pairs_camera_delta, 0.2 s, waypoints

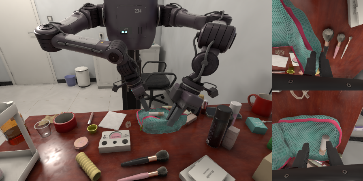R 44 76 641, 40 85 35, -19 -30 93, 35. L 114 104 455, -41 86 30, 10 37 -92, 7. Base. Camera 428, -1 -89 -45

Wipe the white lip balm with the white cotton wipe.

R: position x=+35 y=-9 z=+20 rotation rx=+8.3 ry=+9.7 rz=+3.1 | L: position x=+0 y=+0 z=+0 rotation rx=-0.8 ry=+0.0 rz=+0.0 grip=-1 | base forward=+0 left=+0 turn_left=+0.0
